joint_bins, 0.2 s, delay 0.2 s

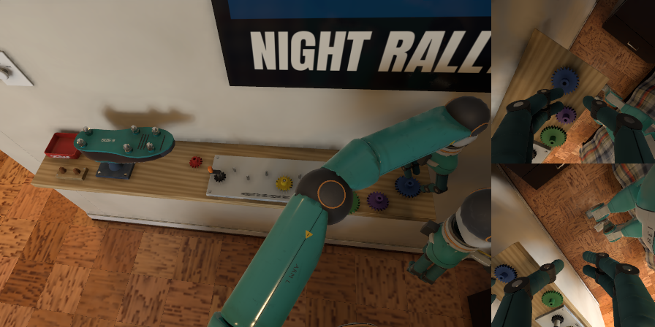R joints 133 77 -78 140 117 -82 -55, 313 -138 976, 1 4 -100, -83 55 1, 27, tips 0 -22 145, 12 22 147, -12 22 147. L joints 135 5 -88 41 -67 89 -91, 511 -182 941, 0 0 -100, -91 -42 0, 28, tips 0 23 145, 12 -22 146, -12 -22 146. Torso joints 390. Camera 124 134 1663, 51 13 -85, 6 -99 -11

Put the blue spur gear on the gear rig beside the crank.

128 128 128 128 128 128 128 55 128 128 128 128 128 128 128 128 128 124 123 126 118 126 126 122 56 128 128 128 128 128 128 128 128 128 128
